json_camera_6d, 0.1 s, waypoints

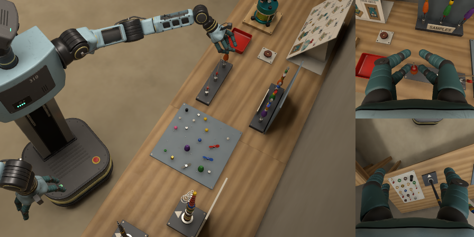R -423 248 1100, -5 46 88, 75 -57 34, 112, tips 19 -66 131, 19 66 131, -19 66 131, -19 -66 131. L 244 -325 1636, 66 55 52, -33 83 -45, 15, tips 19 16 131, 19 -15 131, -19 -16 131, -19 16 131. Base. Camera 2239, 5 -46 -88
{"right": {"position": [-0.423, 0.248, 1.100], "rotation": [-0.661, -0.678, 0.320, 0.749, -0.570, 0.339], "gripper": 0.112, "thumb": [0.019, -0.066, 0.131], "index": [0.019, 0.066, 0.131], "middle": [-0.019, 0.066, 0.131], "ring": [-0.019, -0.066, 0.131]}, "left": {"position": [0.244, -0.325, 1.636], "rotation": [0.676, -0.127, -0.726, -0.331, 0.828, -0.453], "gripper": 0.015, "thumb": [0.019, 0.016, 0.131], "index": [0.019, -0.015, 0.131], "middle": [-0.019, -0.016, 0.131], "ring": [-0.019, 0.016, 0.131]}, "base": [0.000, 0.000, 0.000]}

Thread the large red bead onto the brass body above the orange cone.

{"right": {"position": [-0.423, 0.248, 1.100], "rotation": [-0.661, -0.678, 0.321, 0.749, -0.570, 0.338], "gripper": 0.112, "thumb": [0.019, -0.066, 0.131], "index": [0.019, 0.066, 0.131], "middle": [-0.019, 0.066, 0.131], "ring": [-0.019, -0.066, 0.131]}, "left": {"position": [0.244, -0.325, 1.636], "rotation": [0.676, -0.128, -0.726, -0.333, 0.825, -0.456], "gripper": 0.021, "thumb": [0.019, 0.019, 0.131], "index": [0.019, -0.018, 0.131], "middle": [-0.019, -0.019, 0.131], "ring": [-0.019, 0.019, 0.131]}, "base": [0.000, 0.000, 0.000]}
